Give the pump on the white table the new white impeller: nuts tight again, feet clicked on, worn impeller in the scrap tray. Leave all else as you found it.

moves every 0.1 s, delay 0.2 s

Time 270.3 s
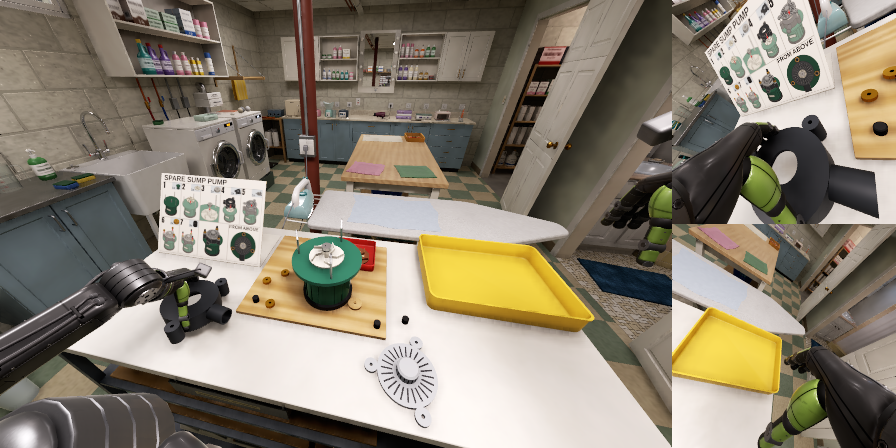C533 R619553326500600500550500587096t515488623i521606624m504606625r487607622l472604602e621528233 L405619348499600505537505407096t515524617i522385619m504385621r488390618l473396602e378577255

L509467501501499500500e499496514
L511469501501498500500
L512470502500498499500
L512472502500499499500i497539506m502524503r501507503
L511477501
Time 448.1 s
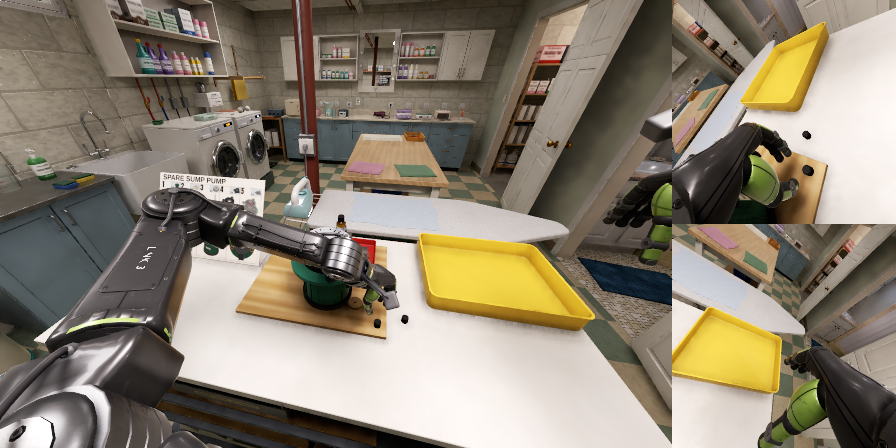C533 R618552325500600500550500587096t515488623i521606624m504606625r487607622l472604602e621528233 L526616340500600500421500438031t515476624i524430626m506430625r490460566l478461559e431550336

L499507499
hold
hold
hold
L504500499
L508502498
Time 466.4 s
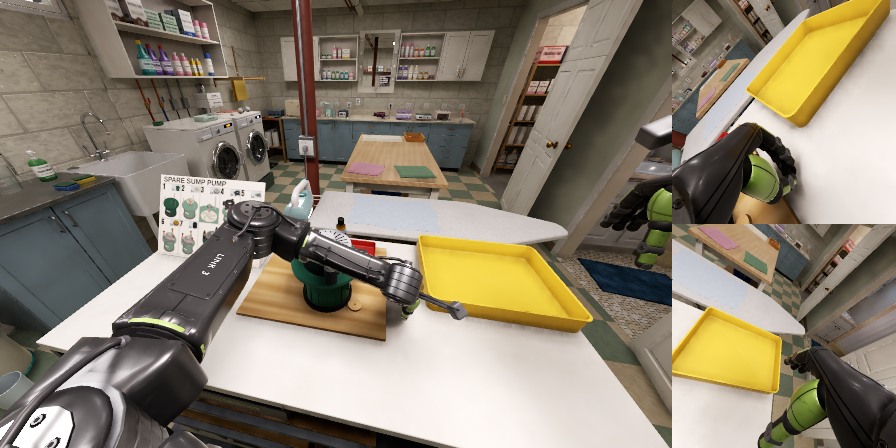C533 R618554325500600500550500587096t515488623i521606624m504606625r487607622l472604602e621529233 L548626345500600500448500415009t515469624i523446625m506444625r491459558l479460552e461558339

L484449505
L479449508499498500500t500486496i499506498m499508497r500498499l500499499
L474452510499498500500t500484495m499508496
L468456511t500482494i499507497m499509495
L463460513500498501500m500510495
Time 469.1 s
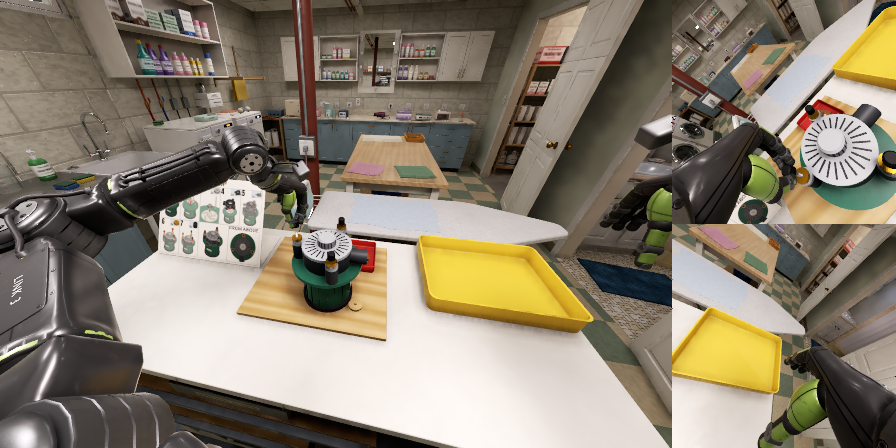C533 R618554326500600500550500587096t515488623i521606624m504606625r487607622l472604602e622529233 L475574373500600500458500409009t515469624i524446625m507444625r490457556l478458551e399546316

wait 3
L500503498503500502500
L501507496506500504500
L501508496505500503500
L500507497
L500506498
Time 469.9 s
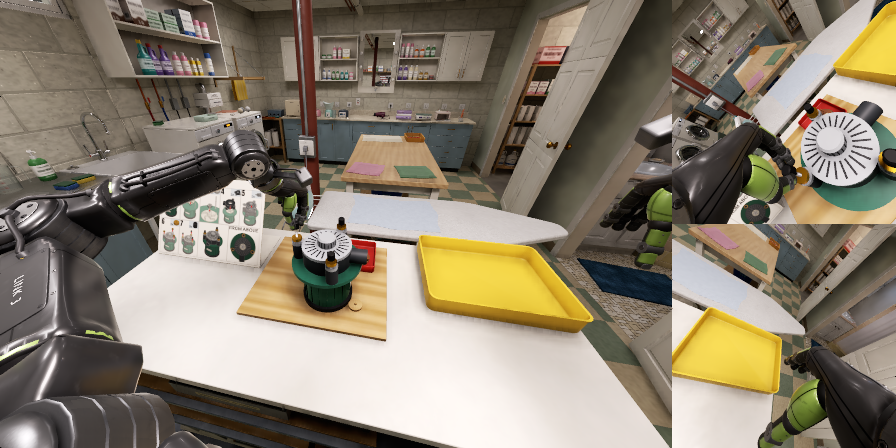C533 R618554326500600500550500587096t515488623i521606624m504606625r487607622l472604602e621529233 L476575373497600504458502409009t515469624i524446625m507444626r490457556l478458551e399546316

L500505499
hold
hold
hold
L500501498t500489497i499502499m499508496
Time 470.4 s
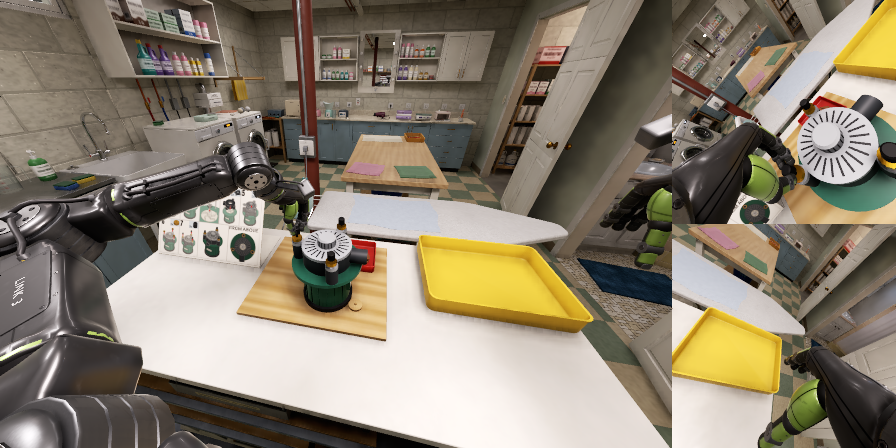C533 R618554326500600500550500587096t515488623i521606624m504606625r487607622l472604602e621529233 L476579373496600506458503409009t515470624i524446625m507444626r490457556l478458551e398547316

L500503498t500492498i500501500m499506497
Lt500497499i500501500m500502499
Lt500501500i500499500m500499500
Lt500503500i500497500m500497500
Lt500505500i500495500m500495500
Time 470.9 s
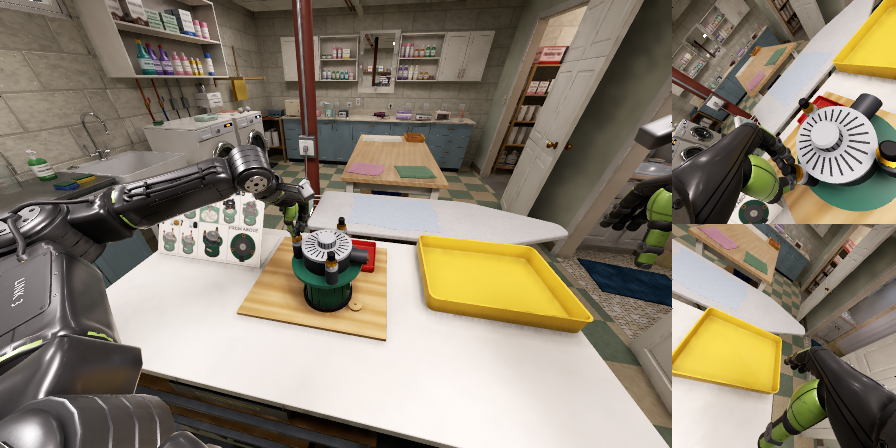C533 R618554326500600500550500587096t515488623i521606624m504606625r487607622l472604602e622529233 L476580372496600506458504410011t515470624i524445625m507443626r490457556l478458551e398548315

Lt500506500i500490500m500490499r500502504l500502504
Lt500502500m500493500l500501503
Lt500498500r500502507l501502505
Lt500496500r500501504l500501503
Lm500501500r500500504
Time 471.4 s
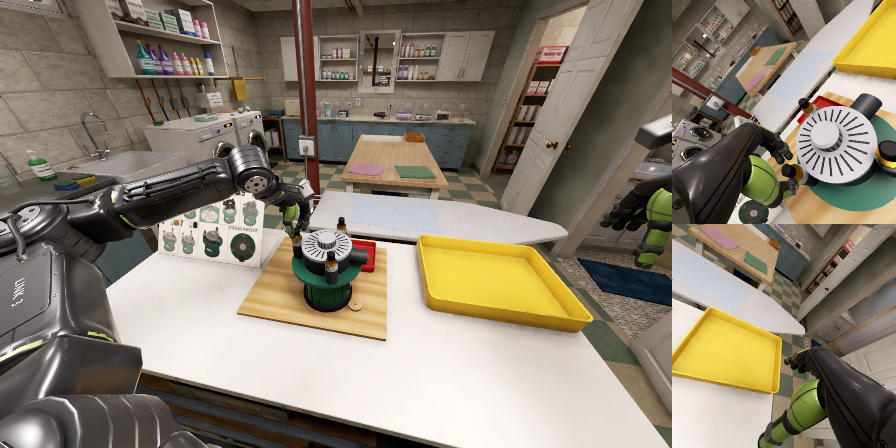C533 R618554326500600500550500587096t515488623i521606624m504606625r487607622l472604602e621529233 L476580372496600506458503409026t515476624i524435625m507434625r490459559l478459554e398548315

Lr500500502l500500502
Lr500500502
L500498499r500500502l501500502
L498495498497500498500
L497491498494500496500l500500502
L498489498496500497500l500500501
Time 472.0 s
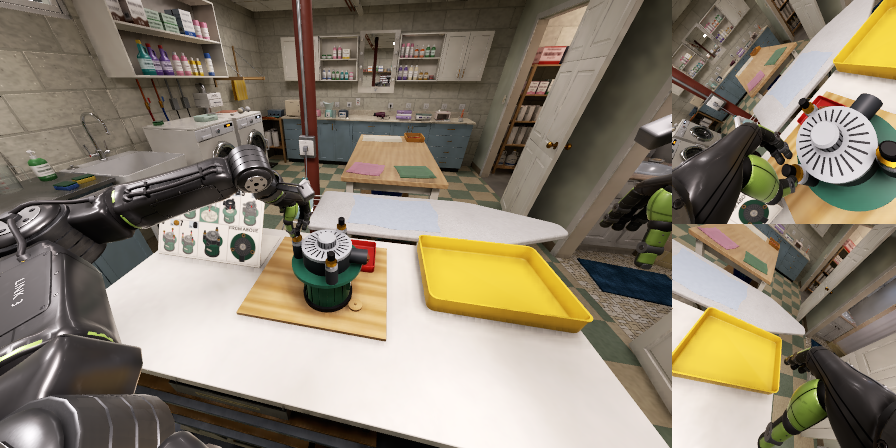C533 R618554326500600500550500587096t515488623i521606624m504606625r487607622l472604602e621529233 L475580372496600505458503409023t515472624i524434625m507434626r490459565l479461558e398548315

L500489499t500495500i500505500m500506500r500501500
L501493499
L501496499i500505500m500506500
Lt500496500i500505500m500506500
Lt500496500i500505500m500506500
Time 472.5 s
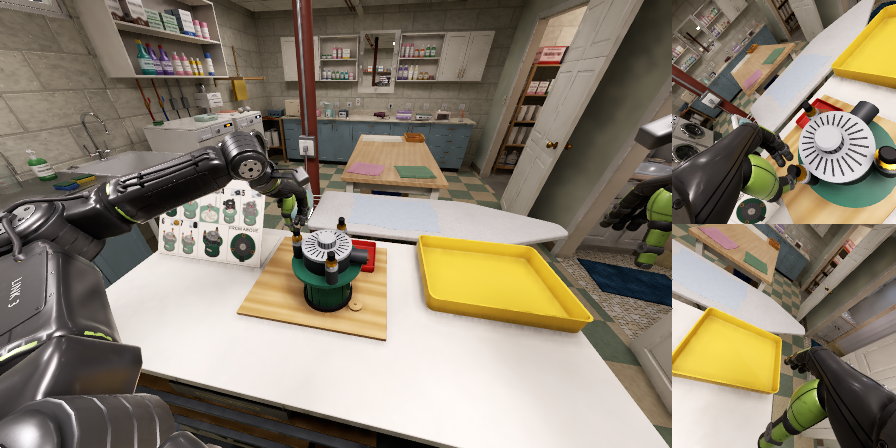C533 R618554326500600500550500587096t515488623i521606624m504606625r487607622l472604602e621529233 L475576372500600500458500409014t515468624i524438625m507440626r490460566l478461559e398547315

Lt500496500i500505500m500506500
L500499499t500496500i499505500m500506500
Lt500496500i499505500
L500501499t500496500i500505500
L500509498t500495500
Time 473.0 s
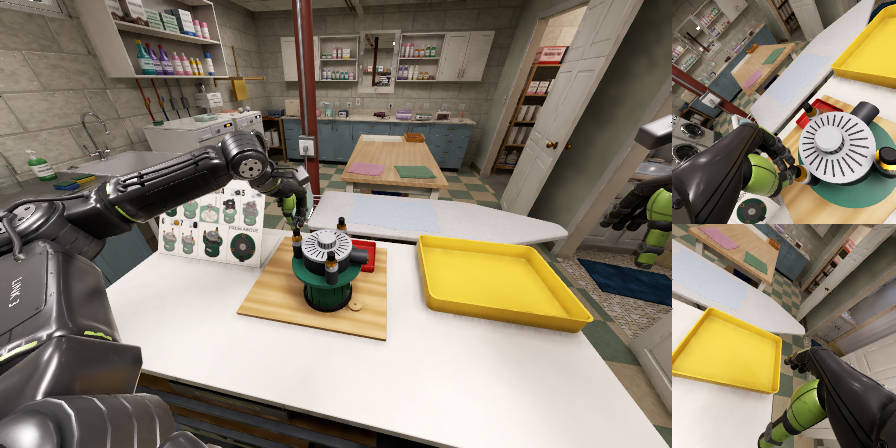C533 R618554326500600500550500587096t515488623i521606624m504606625r487607622l472604602e621529233 L475575372500600500458500409000t515462624i524446626m507449626r490460566l478461559e398547315

L500516498t500498499i500502499m500501499
L500514498499500500500t500493497i499504498m500504499r500499499l501500499
L500513498t501492497m500504499r500500497l501500497
hold
L499511499r500500497
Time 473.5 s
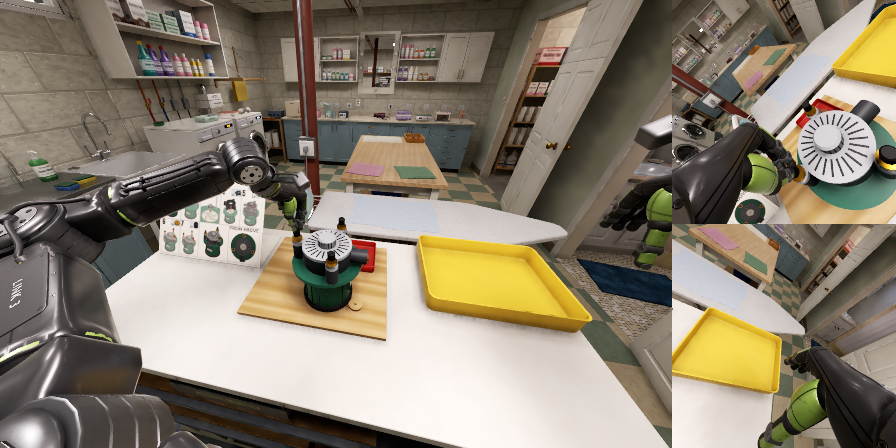C533 R618554326500600500550500587096t515488623i521606624m504606625r487607622l472604602e622529234 L475577373501600501458502409000t515461624i524451625m506453623r490460565l479461559e398548316

L499506499r500499497l500500498
L499501499
L500497499l500499498
L500494498m499502500
L499494497t500497499i500497501m500497501r500500501l500500501
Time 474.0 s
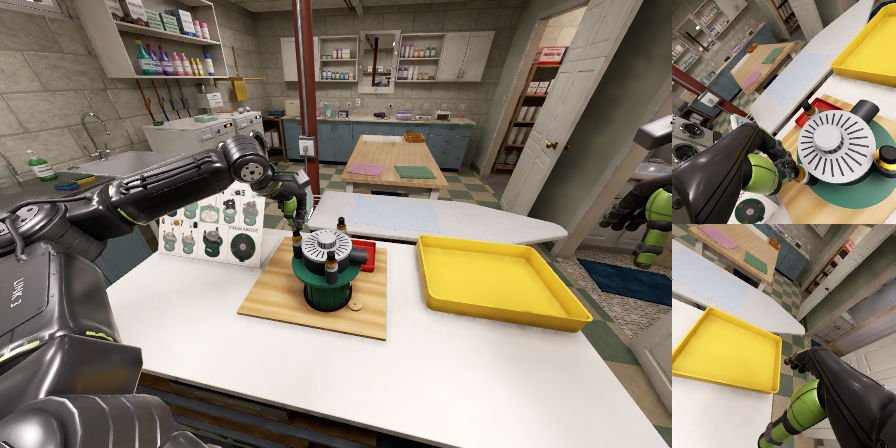C533 R618554326500600500550500587096t515488623i521606624m504606625r487607622l472604602e621529233 L475577373500600500458500409000t515460624i524451625m507453624r490459561l479460555e398548316

Lt500506500i500489501m501488501r500500502l500500503
L499498498t499513500i501484501m501482500r500502503l500500503
Li500486500m500484500r500501503l500500503
hold
Lm499497500r500500502
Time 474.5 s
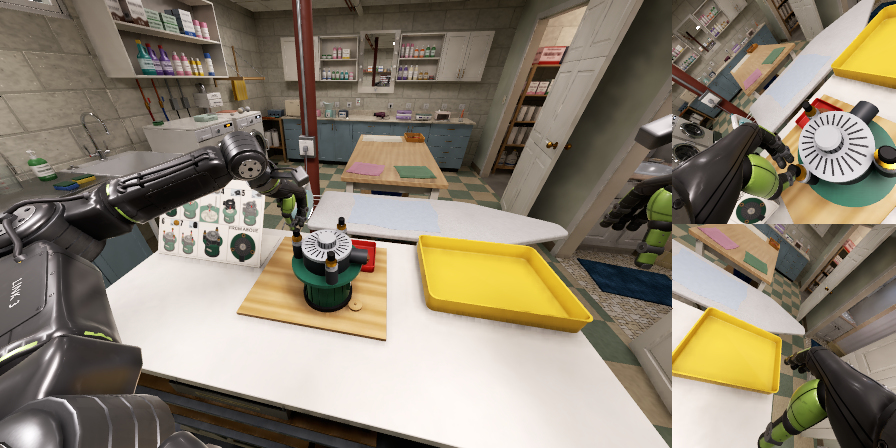C533 R618554326500600500550500587096t515488623i521606624m504606625r487607622l472604602e621529233 L475576372500600500458500409008t515465624i524441626m507442625r491460563l479460557e398547315

Lr500500502l500501501
hold
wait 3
L500504498
L500508498t500496500i500505500m500505500
L500510499
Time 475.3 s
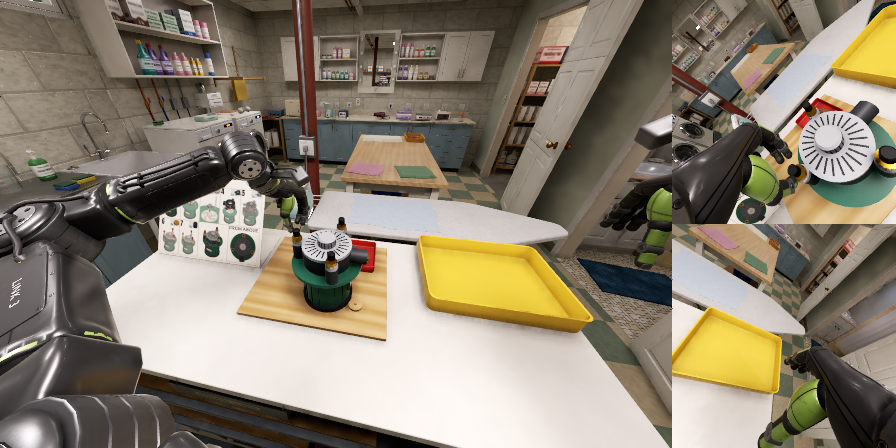C533 R618554326500600500550500587096t515488623i521606624m504606625r487607622l472604602e621529233 L475576372500600500458500409025t515473624i524433625m506433625r490460566l478461559e398547315

L500510499t500496500i500505500m500505500
L500506498t500496500i500505500m500505500
Li500505500m500505500
Lt500496500i500506500m500502500
Lt501497499i499502499m500502499
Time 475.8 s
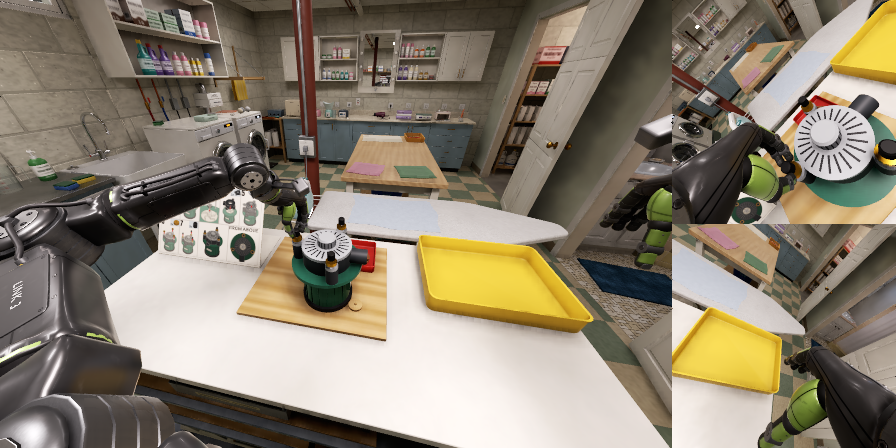C533 R618554326500600500550500587096t515488623i521606624m504606625r487607622l472604602e622529233 L475581372500600500458500409014t515468624i524439626m506439625r490460566l478461559e397549315

Lt501490497i499504498m500505497r500499498l501500498
Lt502484495i498507497m499508496r500500497
L500496499t502485495i498508497l501499497
L501494499t502484495i498509497m500509497r500500497
L501494499r500500497l501500498
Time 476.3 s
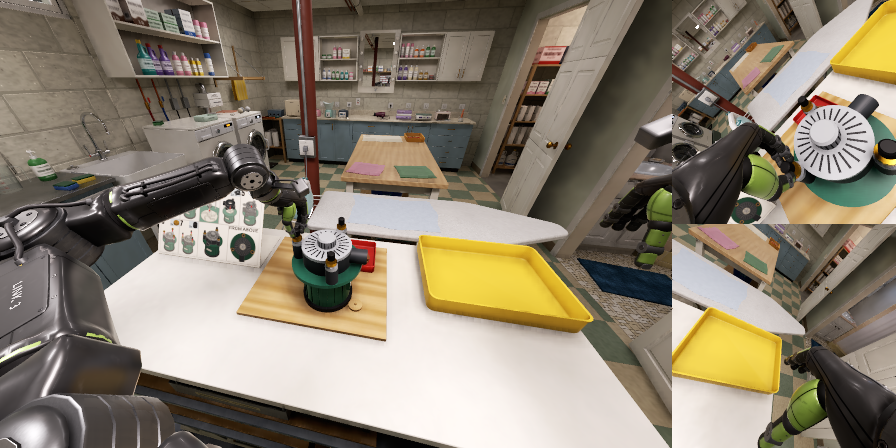C533 R618554326500600500550500587096t515488623i521606624m504606625r487607622l472604602e621529233 L475581372500600500458500409010t515466624i524441625m506440625r491460565l479461558e397549315

Lr500500497l500500498
Lr500500497l500500498
hold
Lt501488496i499506498m499506497l500500499
L500497498t500496499i500502499m500502499r500500501
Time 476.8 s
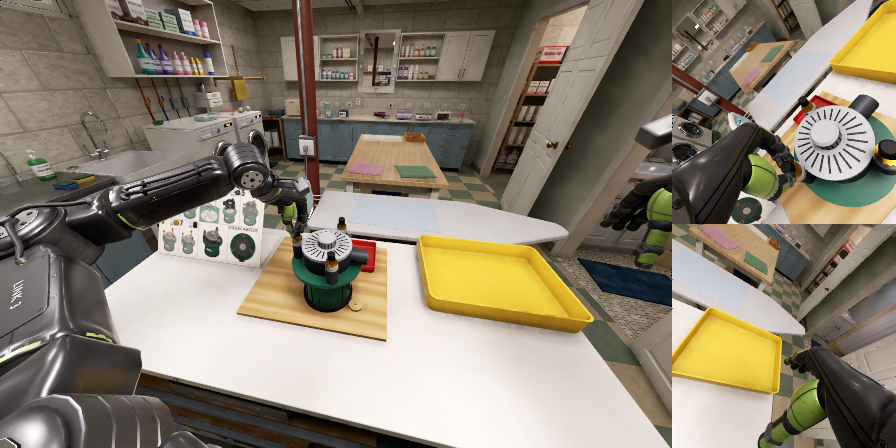C533 R618554325500600500550500587096t515488623i521606624m504606625r487607622l472604602e622529233 L475580372500600499458499409010t515466624i524442625m507441626r491460561l479460555e398549314

L500498498t500501500i500499500m500499500l500500501
Lt500503500i500497500m500497500
Lt500505500i499495500m500495500
Lt500510500i500489500m500489499r500500502l500500502
L500499499t500507500i500491500m500491499r499499504l500501504
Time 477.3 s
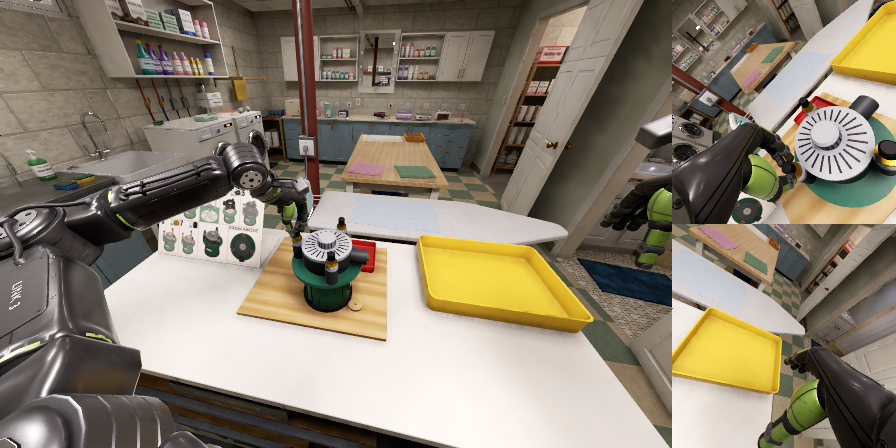C533 R618554325500600500550500587096t515488623i521606624m504606625r487607622l472604602e622529233 L475580372500600500458500409015t515469624i524439626m506438626r491460560l479460555e397549315

L500495499i500495500m500495500e502495501
L499488499r500500503l500500502
L491479501500498500500m500501500r500500502l500500501
L481474505500495500500t500505500i500495500m500496500
L469474508500493500500t500517500i500483500m500484500
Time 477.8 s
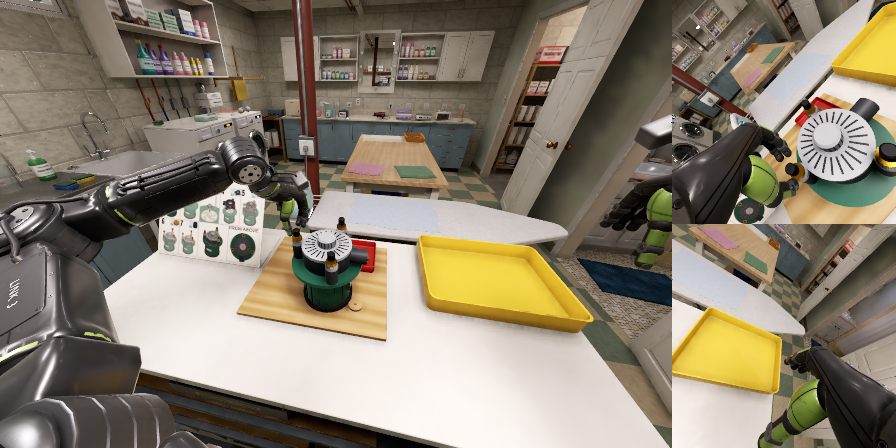C533 R618554326500600500550500587096t515488623i521606624m504606625r487607622l472604602e621529233 L474577372500600500458500409032t515476624i524430626m506429626r490460565l478461558e397547315

L460476511500493500500t500518500i500482500m500482500l501500501
L455478513500492500500
L454480513500492500500
L454481513500492501500
L455482512500492501500
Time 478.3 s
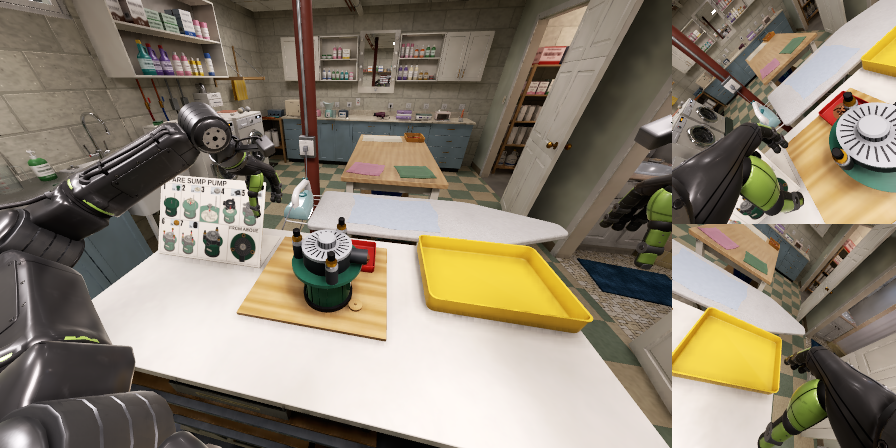C533 R618554326500600500550500587096t515488623i521606624m504606625r487607622l472604602e622529233 L457565378501600500469500405066t515494624i524412626m507412626r490460566l479461560e394548311

L459484511501493500500
L465487509501494500500
L476491506500496501500
L486494503500498501500
L494496501
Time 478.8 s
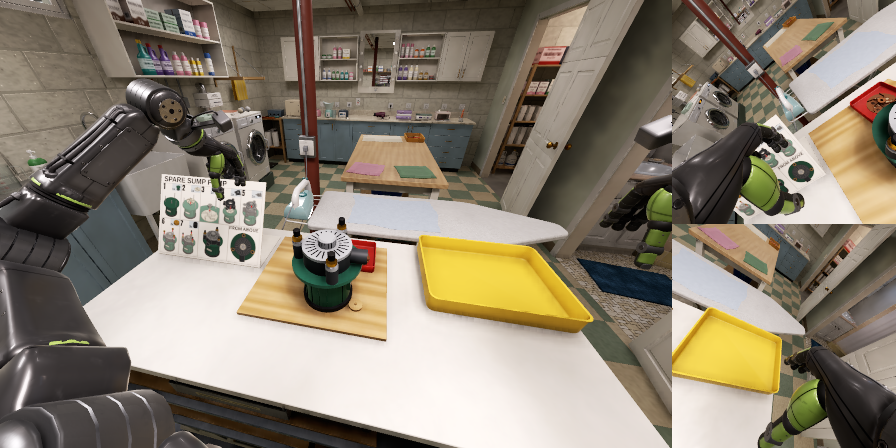C533 R618554326500600500550500587096t515488623i521606624m504606625r487607622l472604602e622529233 L432556385501600500483500401069t515495624i524411626m507411625r490460566l479461560e391549308

hold
hold
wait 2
L500499498500499500500
hold
hold
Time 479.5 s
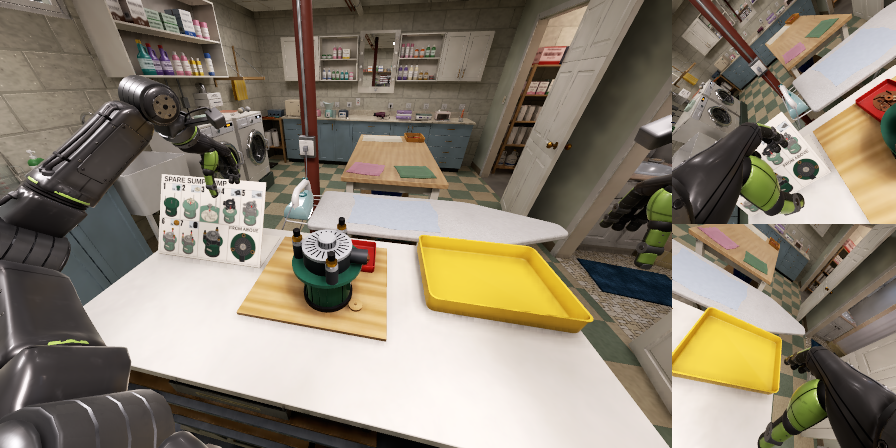C533 R618554326500600500550500587096t515488623i521606624m504606625r487607622l472604602e622529233 L429555386500600500484500401069t515495624i524411626m507411625r490460566l479461560e391549308

L501498498
hold
hold
hold
hold
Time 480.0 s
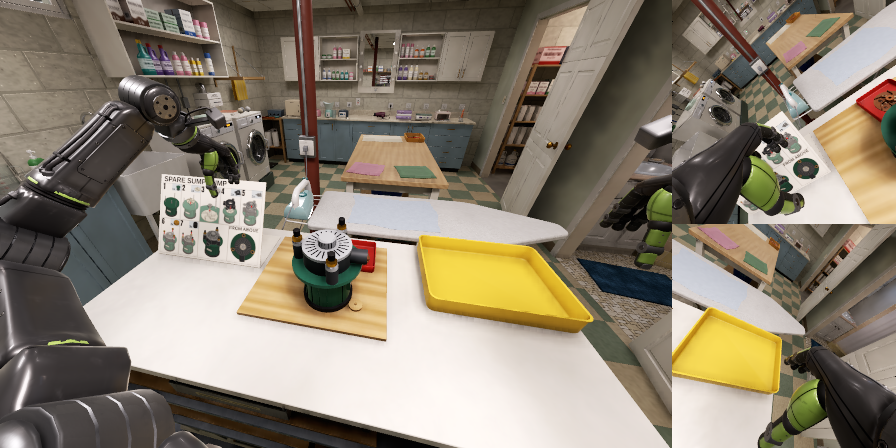C533 R618554326500600500550500587096t515488623i521606624m504606625r487607622l472604602e622529233 L429555386500600500485500401069t515495624i524411626m507411625r490460566l479461560e391549308

hold
hold
hold
hold
hold
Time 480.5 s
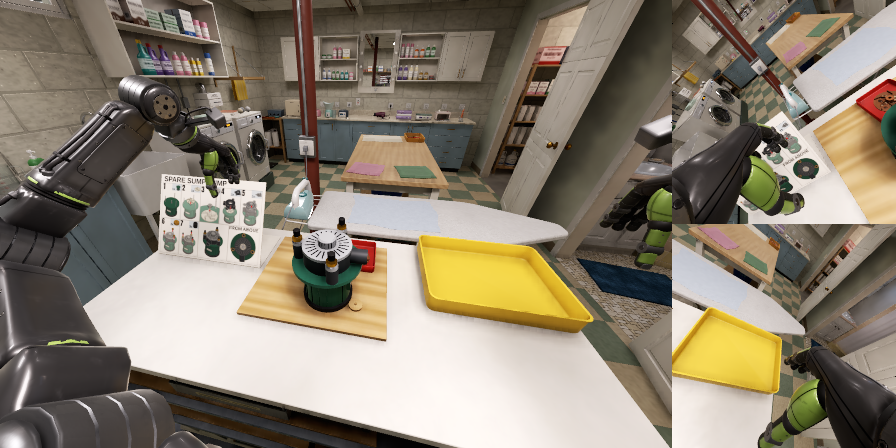C533 R618554326500600500550500587096t515488623i521606624m504606625r487607622l472604602e622529233 L429555386500600500485500401069t515495624i524411626m507411625r490460566l479461560e391549308

done
